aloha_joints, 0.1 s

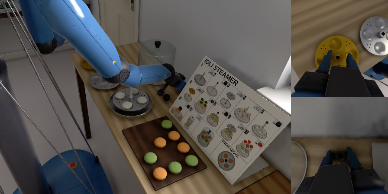R joints -19 25 47 -8 -30 11, 676 -31 19, 65 15 -75, 22 -98 -1, 46. L joints 55 -3 97 30 -96 -92, 359 421 63, 38 -32 -87, -64 -77 0, 46. Torso joints 731. Base. Camera 16 -785 744, 39 68 -63, 88 -47 5
[0.961, -0.051, 1.694, 0.525, -1.675, -1.611, 0.49, -0.324, 0.434, 0.815, -0.133, -0.526, 0.200, 0.49, 0.731, 0.000, 0.000, 0.000]

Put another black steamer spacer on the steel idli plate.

[0.961, -0.051, 1.693, 0.525, -1.674, -1.610, 0.49, -0.324, 0.436, 0.811, -0.133, -0.523, 0.201, 0.19, 0.731, 0.000, 0.000, 0.000]
